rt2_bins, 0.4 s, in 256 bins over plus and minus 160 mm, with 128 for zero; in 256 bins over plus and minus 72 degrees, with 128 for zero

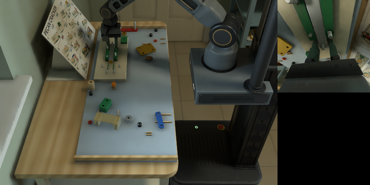R 562 -195 61, 0 1 -100, 100 2 0, 30. Base. Camera 375 1151 1025, 3 -71 -70, -100 -2 -2

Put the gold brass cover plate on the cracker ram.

0 102 128 162 128 126 107 64 128 128 128
